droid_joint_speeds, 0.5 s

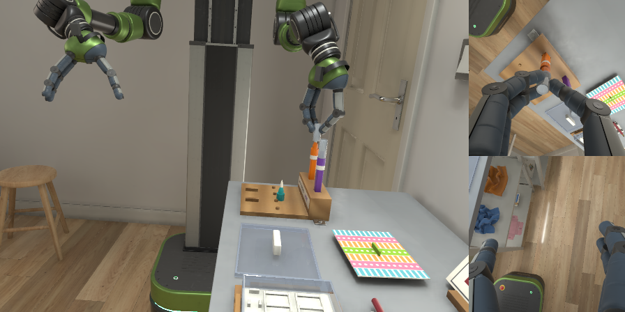R joints 23 6 91 52 -95 50, 581 -285 224, 54 13 -83, 19 -98 -3, 126, tips 0 -75 146, 12 74 147, -12 74 147. L joints -1 10 85 -26 -66 -132, 585 247 178, 2 -5 -100, 75 67 -2, 4, tips 0 10 145, 12 -11 146, -12 -11 146. Torso joints 830. Base. Camera 1399 35 330, -96 3 -28, 1 100 6

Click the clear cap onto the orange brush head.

[0.00, 0.00, 0.00, 0.00, 0.00, 0.00, 0.00, 0.000, 0.000, 0.000, 0.000, 0.000, 0.000, 0.000, 0.000, 0.000, 0.00, 0.01, -0.12, -0.03, 0.10, 0.06, 1.00, 0.000, 0.000, 0.000, 0.000, 0.000, 0.000, 0.000, 0.000, 0.000, 0.000, 0.000, 0.000, 0.000]
